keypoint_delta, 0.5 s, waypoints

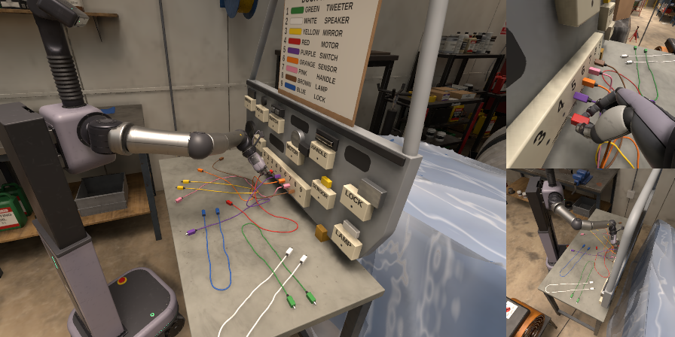R 84 562 1003, 52 76 39, 30 26 -92, 4, tips 13 26 104, 14 47 105, 6 38 53, -9 36 47. Base. Camera 673, 1 48 88, 100 -3 0

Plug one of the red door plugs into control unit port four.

R509501506504502492500499500t504520493i503481491m500500500r500500500 B500500500
